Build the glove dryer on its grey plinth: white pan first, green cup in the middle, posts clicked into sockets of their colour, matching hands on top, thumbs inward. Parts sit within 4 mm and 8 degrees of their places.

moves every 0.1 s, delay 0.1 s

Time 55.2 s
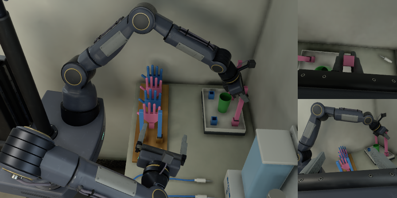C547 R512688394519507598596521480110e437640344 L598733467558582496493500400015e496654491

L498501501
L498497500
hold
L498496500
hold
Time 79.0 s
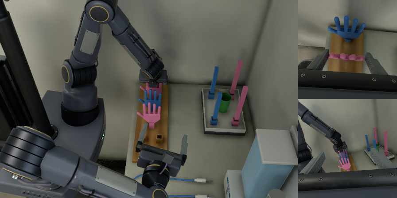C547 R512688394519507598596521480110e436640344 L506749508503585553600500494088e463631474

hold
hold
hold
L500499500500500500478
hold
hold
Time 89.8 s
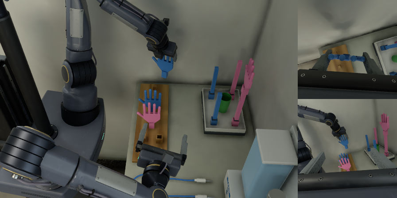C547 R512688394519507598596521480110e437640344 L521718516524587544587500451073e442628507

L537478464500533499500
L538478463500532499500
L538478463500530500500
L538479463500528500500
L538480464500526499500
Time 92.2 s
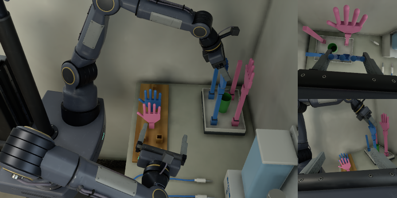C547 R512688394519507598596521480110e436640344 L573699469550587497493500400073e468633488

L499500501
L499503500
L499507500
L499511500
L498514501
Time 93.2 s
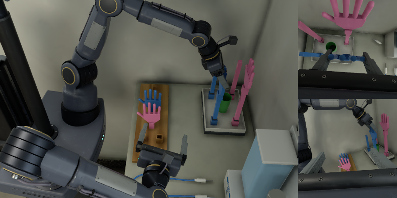C547 R512688394519507598596521480110e436640344 L573708469550586497493500400073e470634487

hold
hold
L499500500500500500515
hold
hold
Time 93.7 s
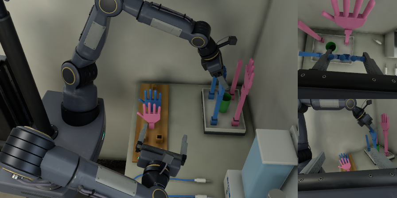C547 R512688394519507598596521480110e436640344 L573708469550586497493500400074e470634488

hold
L498497501
L494488501
L488480502500501500500
L478480504500508500500
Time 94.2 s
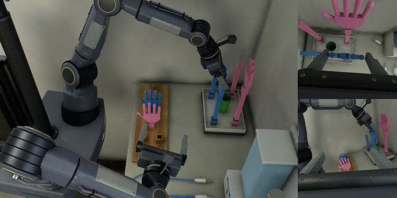C547 R512688394519507598596521480110e436640344 L571705469550586496493500400088e469633488

L469487506500516500500
L460499508500524499500
L454509507500530499500
L450515503499533500500
L448517499499534500500
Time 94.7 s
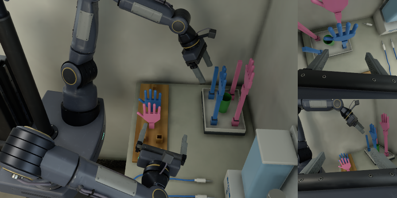C547 R512688394519507598596521480110e436640344 L553704472546586478456500410088e454630502

L447519495500534499500
L447520494500534499500
L448522494500533500500
L449526495499534500500
L451529496499535500500
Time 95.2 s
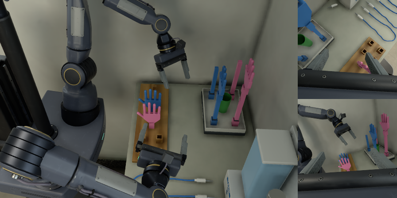C547 R512688394519507598596521480110e437640344 L525715470526585454413500451088e442629511

L454531499500534500500
L458535500500532500500
L464537500500528500500
L478534497500517500500
L490530494500507500500
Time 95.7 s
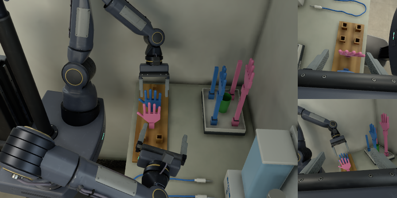C547 R512688394519507598596521480110e437640344 L504733470498585447400500504088e447630510

L497529493500502500500
L499529492e528506492
L499527493
L499522493
L498513496
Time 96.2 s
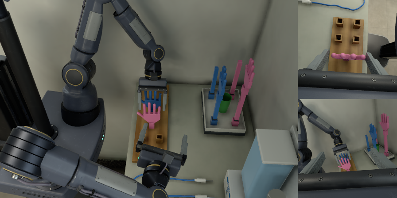C547 R512688394519507598596521480110e436640344 L503748466496585447400500508088e461633507

hold
hold
hold
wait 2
L500499500
L501499500
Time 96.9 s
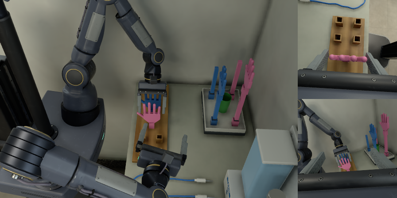C547 R512688394519507598596521480110e436640344 L503750465496585447400500507088e464634507

hold
hold
hold
L499500500500500500478
hold
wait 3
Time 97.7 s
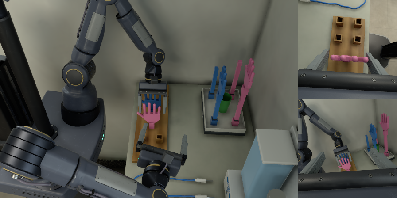C547 R512688394519507598596521480110e436640344 L503750465496585447400500507086e465635507

hold
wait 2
L499493500
L498481500500500500504
L499469501
L500462501
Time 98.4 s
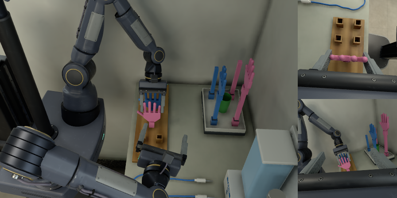C547 R512688394519507598596521480110e436640344 L503747465496585447400500507073e461633507

L506457503500497500500
L516454506500492500500
L527455511500487500500
L537461516499483500500
L544469519499480500500
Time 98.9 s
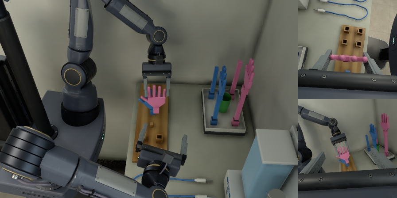C547 R512688394519507598596521480110e436640344 L510725467502585447400500496073e446630510

L549475521500477500500
L550478521500476499500
L551479522500475499500
L551478523500474499500
L551477523500474500500
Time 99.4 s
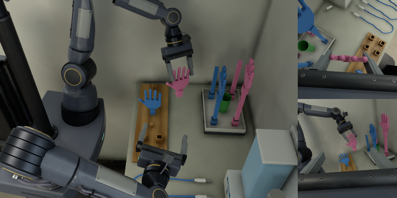C547 R512688394519507598596521480110e436640344 L535711478523585452410500457073e450630509

L549477523500475500500
L549477523500475499500
L549476524500475499500
L549476524500475499500
L549477524500475500500e534510481
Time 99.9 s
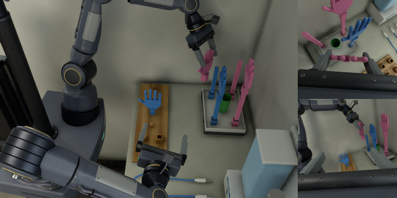C547 R512688394519507598596521480110e436640344 L562700490542585467438500422073e461633504

L548479523500476500500
L549480524500476499500
L549482525500476499500
L543488522500479499500
L532496515500485499500
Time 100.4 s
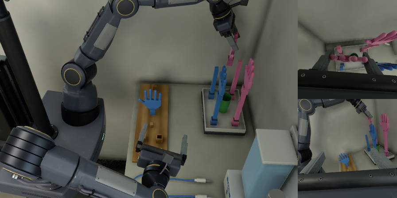C547 R512688394519507598596521480110e436640344 L589689502551585488478500402073e482642495

L519500509500491499500
L508500505
L500499501501499499500
hold
L498499500500500500500
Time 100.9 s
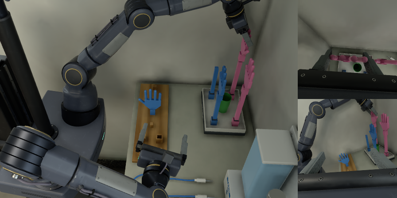C547 R512688394519507598596521480110e436640344 L599689506553585496493500400073e491650493

hold
L499499500
hold
L498499500
L498501501
L499505502
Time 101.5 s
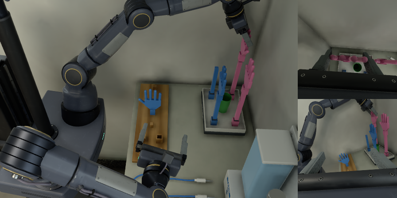C547 R512688394519507598596521480110e436640344 L599689506553585496493500400073e491650493

L499509501
L499512500
L498514500
L498514500
L498513500
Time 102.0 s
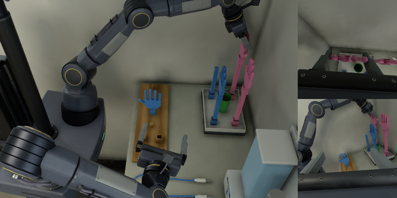C547 R512688394519507598596521480110e436640344 L599694507553585496493500400073e491649493

L499509500
L499504500
hold
L498500500
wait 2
L499500500500500500515
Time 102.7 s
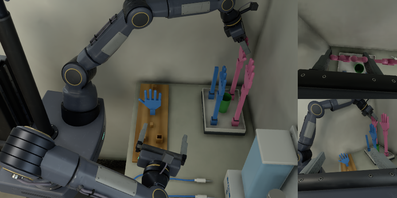C547 R512688394519507598596521480110e436640344 L599698507553584496493500400073e491649493

hold
hold
hold
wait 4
L495493500
L490482501
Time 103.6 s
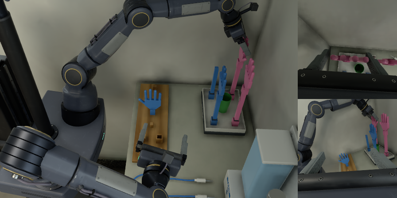C547 R512688394519507598596521480110e436640344 L599699507553585496493500400088e491649493

L480477500500502500500
L469480497500506500500
L459490494500512501500
L452503491500517501500
L448514489500520501500
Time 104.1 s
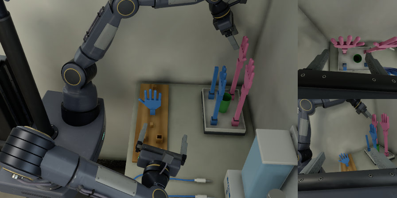C547 R512688394519507598596521480110e436640344 L585691505552585490481500402088e479640496

L447519487500522500500
L448521485500523501500
L451522484500523501500
L451523483500524501500
L451524483501526501500
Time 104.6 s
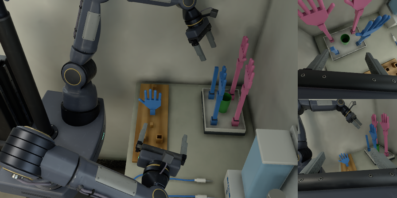C547 R512688394519507598596521480110e436640344 L558702498544585471444500417088e458632506

L450524482501527501500
L449524483501528501500
L448524486500529501500
L448524491500530501500
L447525494500530501500
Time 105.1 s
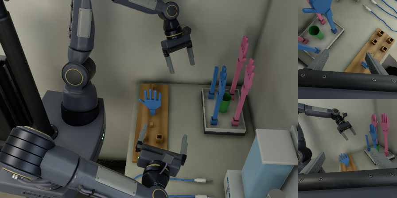C547 R512688394519507598596521480110e437640344 L532715490523586454411500455088e448630510

L448525497501530500500
L450529499501528500500
L455533499501525500500
L467535497501518501500
L483533495501509500500
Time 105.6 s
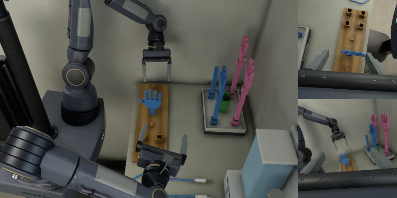C547 R512688394519507598596521480110e437640344 L507730489499586450400501502088e446630512

L494531493500503500500e525504495
L498530492
L499528492
L499526493
L499519495
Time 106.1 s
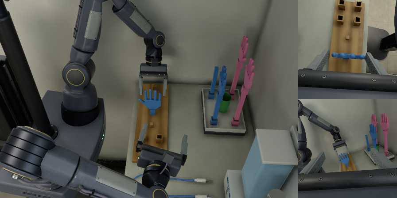C547 R512688394519507598596521480110e437640344 L504747485497586450400500507088e458633510

L499508498
hold
L499499500
hold
L499500500500500500478
hold
L499499500
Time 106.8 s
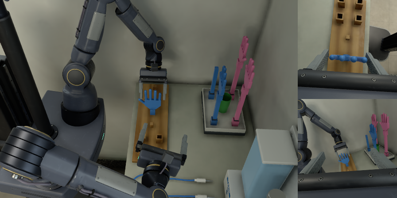C547 R512688394519507598596521480110e436640344 L504750484497586450400500507088e462634510

hold
hold
hold
hold
hold
L499493500500500500504
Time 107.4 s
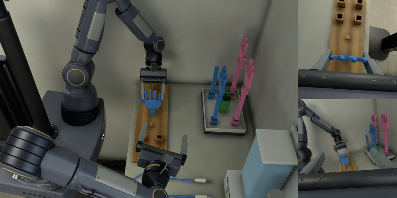C547 R512688394519507598596521480110e437640344 L504750484497586450400500507073e462634510

L499482500
L499472500
L500466500
L506462501500495500500
L515457503500488500500
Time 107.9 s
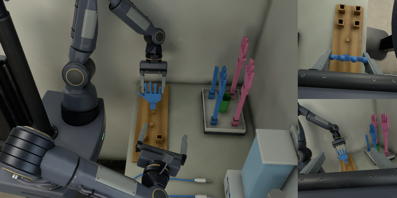C547 R512688394519507598596521480110e436640344 L505738484497587450400500506073e453631510

L527459507500480500500
L539465511500472500500
L546472514499468500500
L549475515499467499500
L550476517500467499500
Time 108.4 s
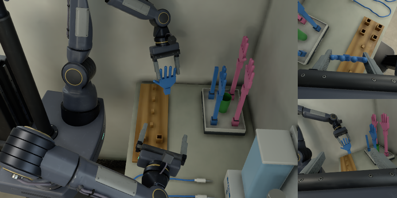C547 R512688394519507598596521480110e437640344 L523720489519587453407500462073e444630511

L549477518500468500500
L548478518500469500500
L548478519500469499500
L547477519500470499500
L546476519500470500500
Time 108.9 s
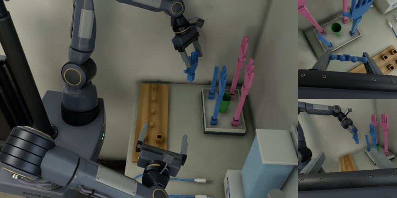C547 R512688394519507598596521480110e437640344 L547709497539587469438500421073e451630508

L545477518500471500500
L545478518500472499500
L538484515500476499500
L527494511500482499500
L516500507500489499500
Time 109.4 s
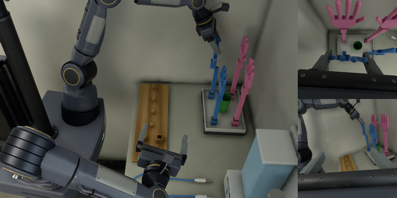C547 R512688394519507598596521480110e436640344 L572698507550587493487500401073e465633500

L506501503e509503492
hold
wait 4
L498499500
hold
L498499500
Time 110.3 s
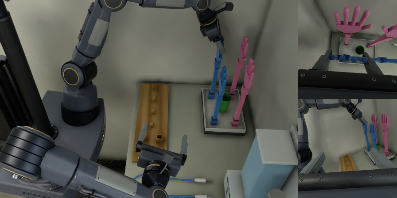C547 R512688394519507598596521480110e436640344 L575699508551586497493500400073e469634497

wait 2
L499501500
L500503500
L500507500
L499510500
L499513500
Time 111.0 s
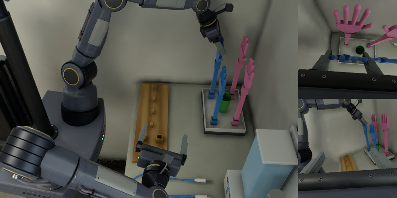C547 R512688394519507598596521480110e436640344 L576700508550586496493500400073e470635497

L499514500
L499514501
L498511501
L498506500
hold
